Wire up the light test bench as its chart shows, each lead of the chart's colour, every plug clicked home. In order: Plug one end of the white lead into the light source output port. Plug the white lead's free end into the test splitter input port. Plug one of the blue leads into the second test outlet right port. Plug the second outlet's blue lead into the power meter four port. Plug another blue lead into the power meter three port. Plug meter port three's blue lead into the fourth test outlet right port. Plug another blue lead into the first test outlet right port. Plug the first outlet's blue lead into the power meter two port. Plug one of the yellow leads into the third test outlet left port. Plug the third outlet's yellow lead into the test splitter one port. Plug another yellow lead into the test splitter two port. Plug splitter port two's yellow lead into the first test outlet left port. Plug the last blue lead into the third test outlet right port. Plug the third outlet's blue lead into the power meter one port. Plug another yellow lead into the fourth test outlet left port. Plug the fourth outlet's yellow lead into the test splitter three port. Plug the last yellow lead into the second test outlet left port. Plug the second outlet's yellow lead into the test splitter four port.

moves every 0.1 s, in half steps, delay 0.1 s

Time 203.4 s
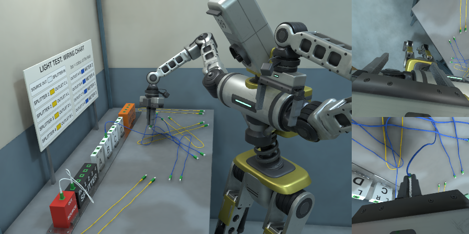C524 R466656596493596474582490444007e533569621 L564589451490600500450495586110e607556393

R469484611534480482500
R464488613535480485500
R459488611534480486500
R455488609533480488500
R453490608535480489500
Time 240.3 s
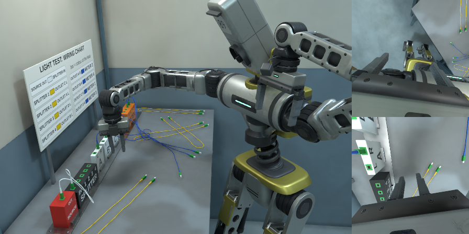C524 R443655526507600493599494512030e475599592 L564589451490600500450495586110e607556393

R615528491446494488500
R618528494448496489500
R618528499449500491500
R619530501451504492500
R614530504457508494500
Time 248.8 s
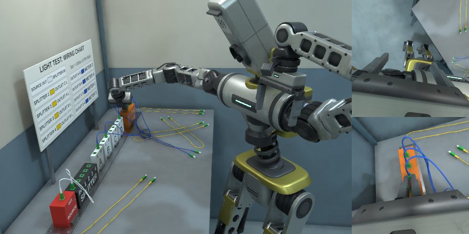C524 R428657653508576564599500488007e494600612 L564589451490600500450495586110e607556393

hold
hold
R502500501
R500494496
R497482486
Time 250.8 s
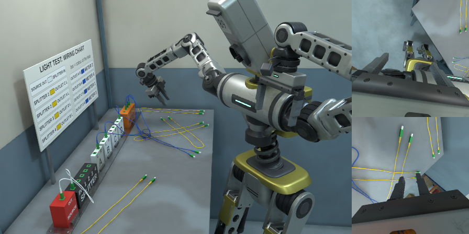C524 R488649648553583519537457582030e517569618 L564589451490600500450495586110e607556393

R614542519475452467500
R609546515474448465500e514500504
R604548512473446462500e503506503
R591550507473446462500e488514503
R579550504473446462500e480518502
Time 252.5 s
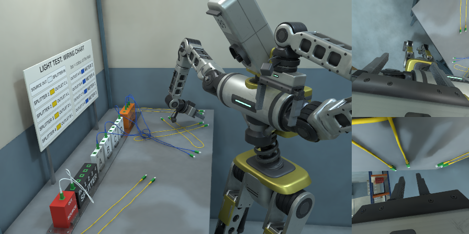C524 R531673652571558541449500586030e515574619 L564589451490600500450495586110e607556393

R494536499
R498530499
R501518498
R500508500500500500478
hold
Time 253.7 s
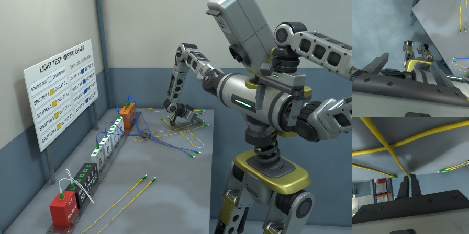C524 R529677652572558539452500588007e512578619 L564589452490600500450495586110e607556393

R428442449473496527500
R412450442469492532500e567454496
R402458440470486533500
R399462441473482532500
R395464441473480532500
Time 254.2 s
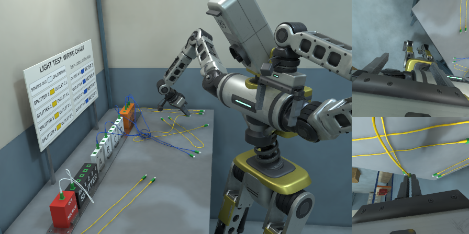C524 R512664640555579527447507585007e528564618 L564589451490600500450495586110e607556393

R392466442474480530500
R392470442475478528500
R390472442473476527500
R389474443473474527500
R389476443471474527500
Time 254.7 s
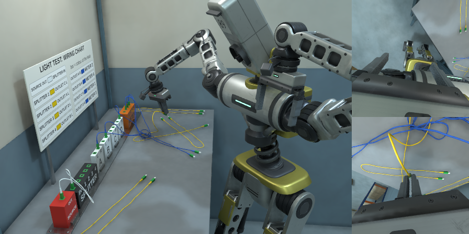C524 R480654623523596512428509569007e530566619 L564589451490600500450495586110e607556393

R389480443470472524500
R389482443470472524500
R390486442468470523500
R393488441466470522500
R395494439463470521500
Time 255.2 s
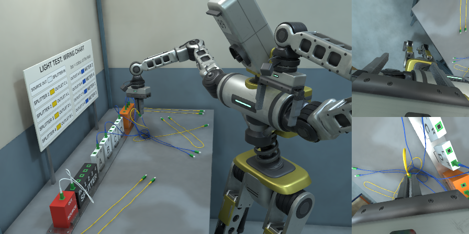C524 R451648608501599487411507545007e520578621 L564589451490600500450495586110e607556393

R401500442461470520500
R410506446459472519500
R423512451462476516500
R444520463471482511500
R464522473480490506500
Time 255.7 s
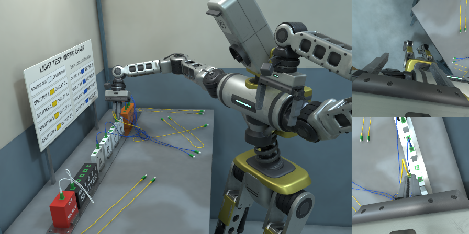C524 R427648594493589455402502520007e501592616 L564589451490600500450495586110e607556393

R480518487490496502500
R491514496497498501500
hold
hold
hold
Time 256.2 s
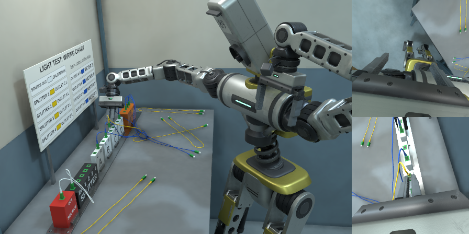C524 R420653589493582443401500512007e494597612 L564589451490600500450495586110e607556393

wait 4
R502506501
R503510503
R503510503
R502510501
R500512500
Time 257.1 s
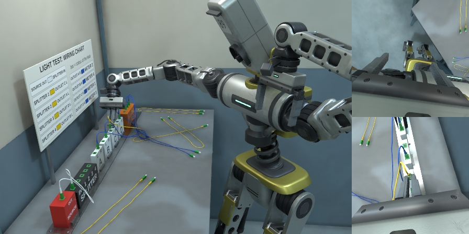C524 R420655590493582444401500512007e495597612 L564589451490600500450495586110e607556393

R500514500
R500520500
R500528500
R500530500
R500532500
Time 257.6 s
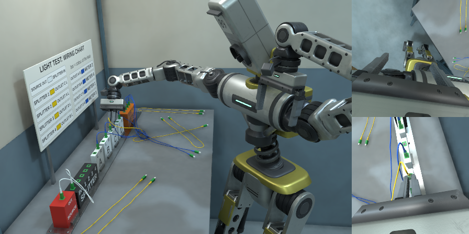C524 R420657590492581442401499513007e494598612 L565589451490599500450495586110e607556393

R500526500
hold
hold
R501524498
R500514500
R500506500
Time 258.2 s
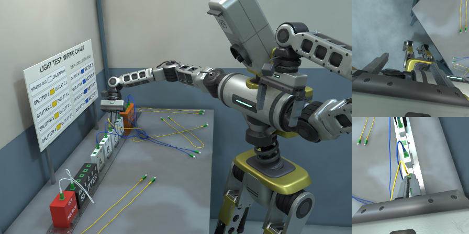C524 R420658590492581442401499513007e494598612 L565590451490599500450495586110e607556393

R500504500
hold
hold
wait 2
R500504500501500498523
hold
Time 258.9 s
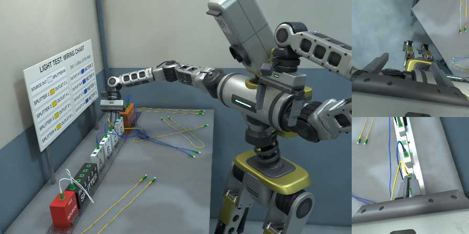C524 R420658590493582443401500513007e494598612 L564589451490600500450495586110e607556393

hold
hold
R501492503
R502480512
R512466527506504501500
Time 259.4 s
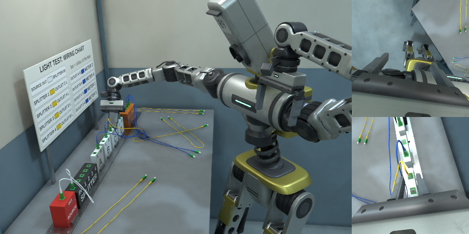C524 R420658590493582443401501512030e494598612 L564589451490600500450495586110e607556393

R531454540516510498500
R554456547527516494500
R577472549538522488500e580446537
R592490549542526483500e579446530
R603500549542524479500
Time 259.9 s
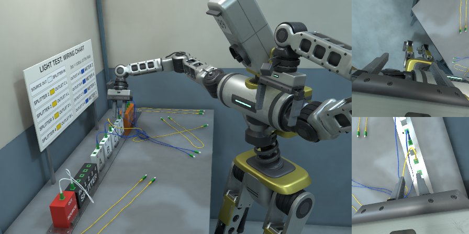C524 R431649600492592461403501524030e507588619 L564589451490600500450495586110e607556393

R611508550539522475500
R614514549536520477500
R615518547534520476500
R615520547533518475500
R617522546531518474500
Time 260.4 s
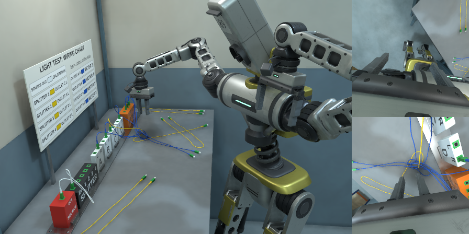C524 R461651613507600497411507546030e525573621 L564589451490600500450495586110e607556393

R617524546529518473500
R617526546528516475500
R617526546528516475500
R616528544529518473500e504480491
R615528546529518473500
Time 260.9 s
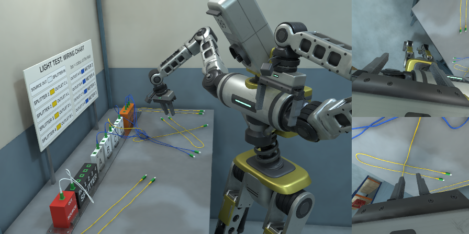C524 R493657626531593521422512562030e532562617 L564589451490600500450495586110e607556393

R614530545531518474500
R612532544532520472500
R604532541533522473500
R594532539535522474500
R576530531531520479500e454546511
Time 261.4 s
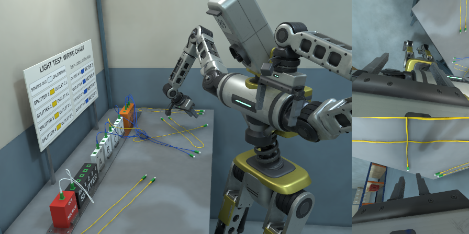C524 R523665637557574537438509578030e526562617 L564589451490600500450495586110e607556393

R553528523524516484500
R531524514515510491500
R515516506507504494500
R504508502
hold
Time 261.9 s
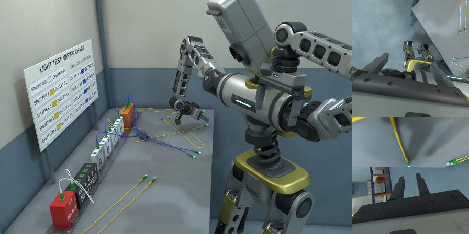C524 R536672643571557541449500586030e517571618 L564589451490600500450495586110e607556393

R500502500
hold
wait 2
R494516498500504500492
R491532496502504501500
R492536499
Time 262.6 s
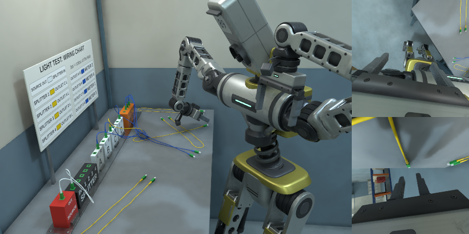C524 R536674643571557541450500587026e515573619 L564589451490600500450495586110e607556393

R496528500
R500518500499502502500
R500510500499502502478
hold
hold
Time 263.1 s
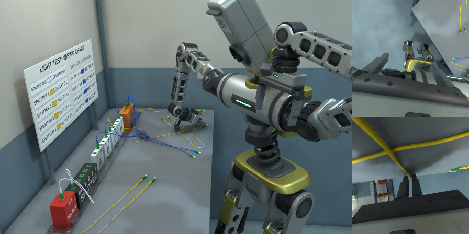C524 R535680643571558540451500587008e512578619 L564589451490600500450495586110e607556393

hold
R501500498
R501486498
R496470494498498499500
R479452473496494500500
R455442448491488500500
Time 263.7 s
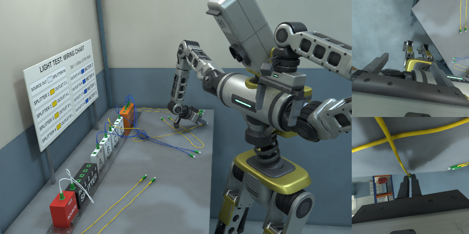C524 R534676641571558540450501587007e513576619 L564589451490600500450495586110e607556393

R438442427489480504500e532464496
R428448414486472507500e527478499
R424454408487468510500
R422460408486466512500
R421464405486464513500
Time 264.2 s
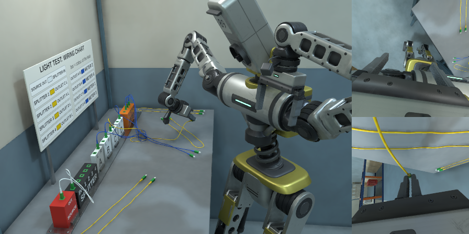C524 R516662621556567548431505573007e520567618 L564589451490600500450495586110e607556393

R421468405486464513500
R421470405486464513500
R421472405483464514500e469548506
R419476404481464514500
R419478406481464514500
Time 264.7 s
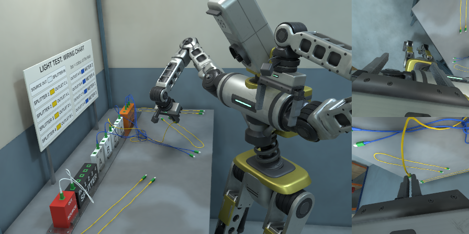C524 R495653595529580553411503545007e515574619 L564589451490600500450495586110e607556393

R419480406479464513500
R419482404477464512500
R419484404476466511500
R419486406474468510500
R418488403472468510500
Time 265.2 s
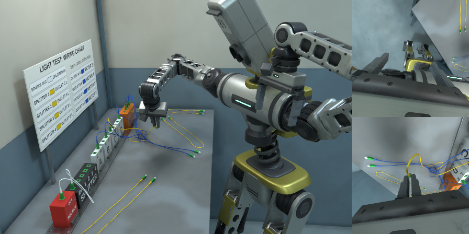C524 R473648570505591540401499514007e499591615 L564589451490600500450495586110e607556393

R418488403473468508500
R419492404471470507500
R419494406468474504500
R417498405466476503500e457530449
R418500403467478501500
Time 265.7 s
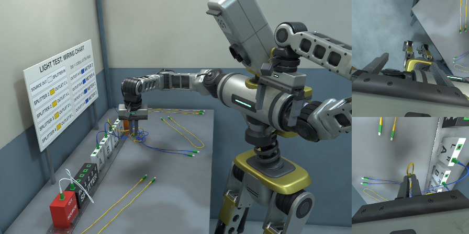C524 R451646544493599513401494488007e485606603 L564589451490600500450495586110e607556393

R418502403466482498500
R417506405465486496500
R419510406463494495500
R421514407461500494500
R422516409460510491500
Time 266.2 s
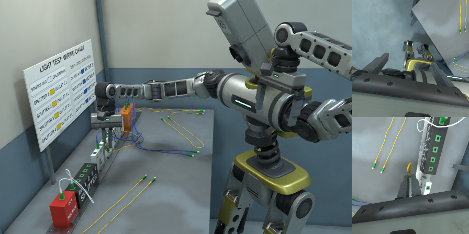C524 R429647518497598480403492478007e474614585 L564589451490600500450495586110e607556393

R424520415459520489500
R430524424459532489500
R439526434463538490500
R455528452473536493500
R470526469481528494500
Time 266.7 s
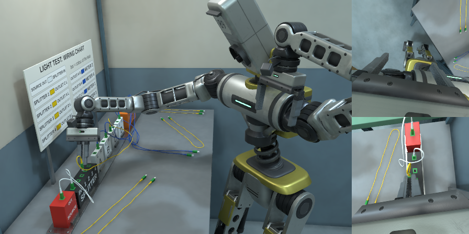C524 R411652498497585448400497502007e469621569 L564589451490600500450495586110e607556393

R480520485490516498500
R491514496496508500500
hold
R499502502
hold
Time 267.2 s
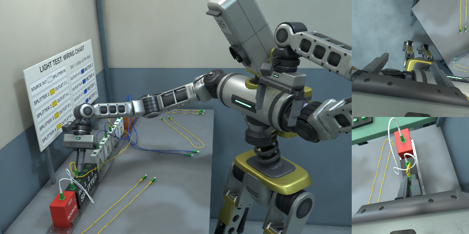C524 R408656495492582443401499513007e470624567 L564589451490600500450495586110e607556393

hold
hold
hold
hold
hold
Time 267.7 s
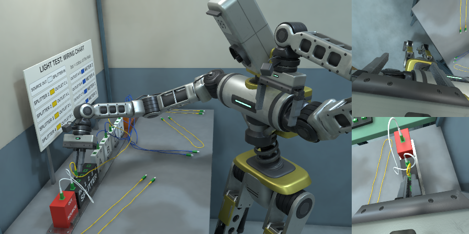C524 R408656495492582443401499513007e470624567 L564589451490600500450495586110e607556393

hold
hold
hold
hold
hold
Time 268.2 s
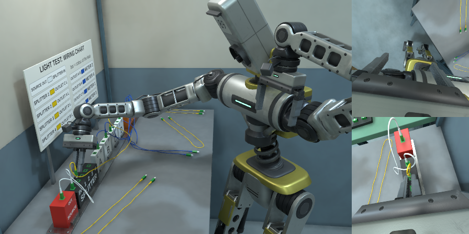C524 R408656495492582443401499513007e470624567 L564589451490600500450495586110e607556393

hold
hold
hold
hold
hold
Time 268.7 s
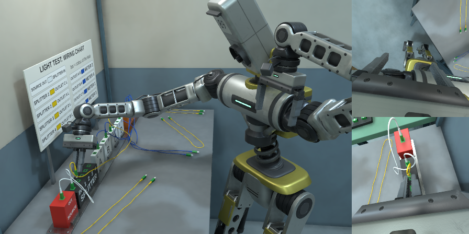C524 R408656495492582443401499513007e470624567 L564589451490600500450495586110e607556393

hold
hold
hold
hold
hold
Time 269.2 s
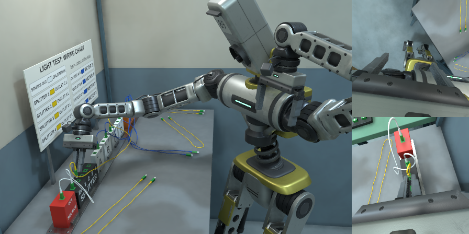C524 R408656495492582443401499513007e470624567 L564589451490600500450495586110e607556393

hold
hold
hold
hold
hold
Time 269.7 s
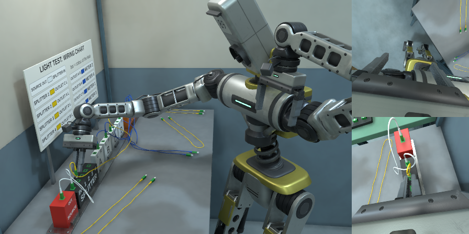C524 R408656495492582443401499513007e470624567 L564589451490600500450495586110e607556393

hold
hold
hold
hold
hold
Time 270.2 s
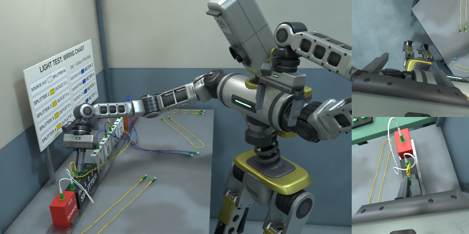C524 R408656495492582443401499513007e470624567 L564589451490600500450495586110e607556393

hold
hold
hold
hold
R503508499
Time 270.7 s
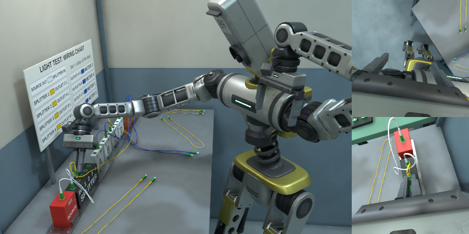C524 R408656495492582443401499513007e470624567 L564589451490600500450495586110e607556393

R503516497
R503516499
R500512500
R500512500
R500514500
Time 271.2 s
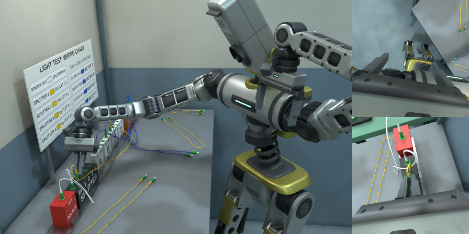C524 R408659495492582443401499513007e471625567 L564589451490600500450495586110e607556393

R500520500
R500526500
R500530500
R500530500
hold
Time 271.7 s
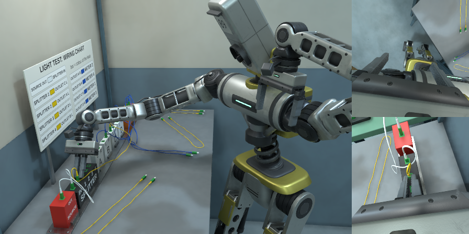C524 R408662495491581442401499513008e472627567 L565589452490599500450495586110e607556393

hold
hold
hold
R500514500
R500506500
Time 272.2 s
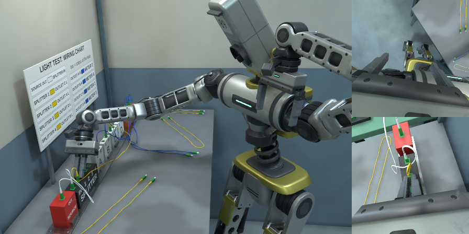C524 R408662495491581442401499513007e472627567 L565589452490599500450495586110e607556393

R501504498
hold
hold
hold
hold
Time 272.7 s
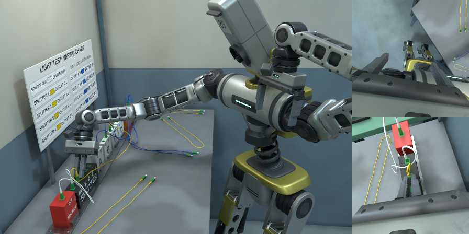C524 R408662495492582443401499513007e471627567 L564589451490600500450495586110e607556393

hold
hold
hold
hold
hold
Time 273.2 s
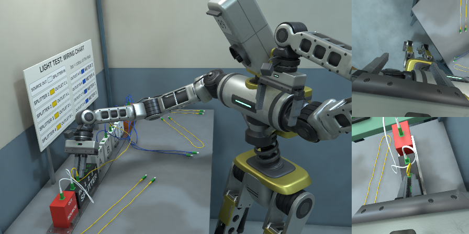C524 R408662495492582443401499513007e471626567 L564589451490600500450495586110e607556393

hold
hold
hold
hold
hold
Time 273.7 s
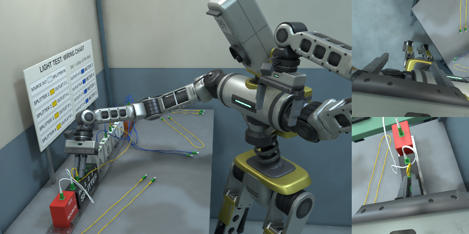C524 R408662495492582443401499513007e471626567 L564589451490600500450495586110e607556393

hold
hold
hold
hold
hold
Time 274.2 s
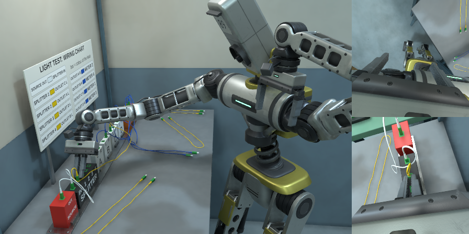C524 R408662495492582443401499513007e471626567 L564589451490600500450495586110e607556393

hold
hold
hold
hold
hold
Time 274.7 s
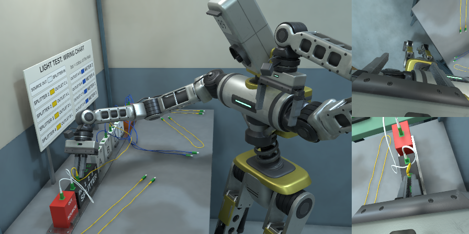C524 R408662495492582443401499513007e471626567 L564589451490600500450495586110e607556393

hold
hold
hold
hold
hold
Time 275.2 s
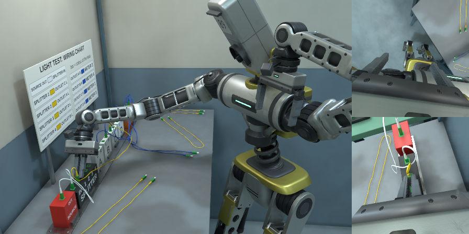C524 R408662495492582443401499513007e471626567 L564589451490600500450495586110e607556393

hold
hold
hold
hold
hold
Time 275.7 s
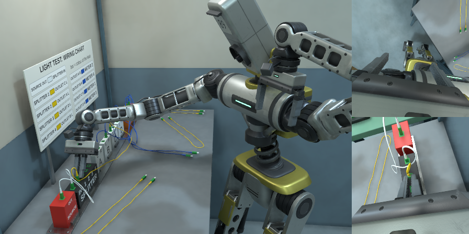C524 R408662495492582443401499513007e471626567 L564589451490600500450495586110e607556393

hold
hold
hold
hold
hold
